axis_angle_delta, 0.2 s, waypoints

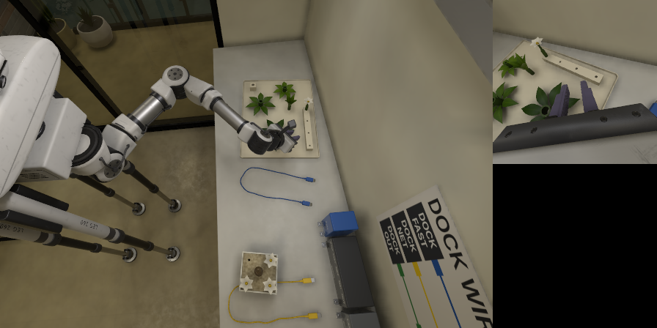R 869 158 91, 63 46 -63, 59 -81 -1, 23. Base. Camera 704 -344 906, -3 43 -90, 100 -4 -5

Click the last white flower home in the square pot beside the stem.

position: 2.2 4.9 -0.6; rotation: 0.00 0.00 1.00 7.0
base: 0.0 0.0 0.0
